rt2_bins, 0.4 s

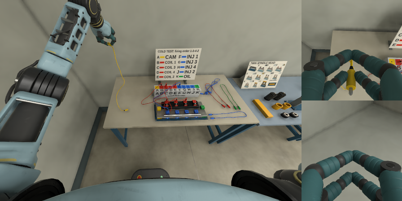R 396 -172 1714, 51 60 61, -1 -71 70, 0, tips 19 -3 129, 19 6 130, -19 5 130, -19 -5 130. L 742 204 1395, 64 1 -77, 2 -100 1, 0, tips 19 5 131, 19 -6 131, -19 -13 132, -19 11 132. Base. Head -2 52. Camera 130 -4 1629, 61 -2 -79, -4 -100 0

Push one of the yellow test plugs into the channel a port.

0 128 128 128 128 128 128 255 128 128 128 128 128 128 128 128 128 128 128 128 129 128 127 128 128 129 255 128 128 128 128 128 128 128 128 128 128 128 128 128 128 128 128 128
